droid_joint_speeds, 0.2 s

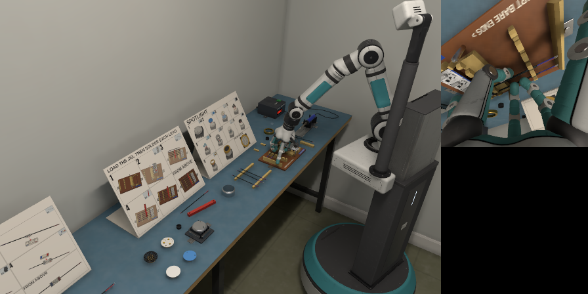R joints -39 16 127 -10 22 23, 438 284 37, 24 11 -97, 88 39 26, 17, tips 0 -16 146, 116 -38 125, 10 14 148, -9 12 147, -109 -35 131. Torso joints 587. Base. Camera -687 1547 1105, 66 -52 -53, -61 -79 1

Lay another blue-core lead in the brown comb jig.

[-0.03, -0.16, -0.05, 0.11, 0.21, -0.17, 0.88, 0.000, 0.000, 0.000, 0.000, 0.000, 0.000, 0.000, 0.005, 0.000, 0.000, 0.000, 0.000, 0.000, 0.000, 0.000, 0.000, 0.000, 0.000, 0.00]
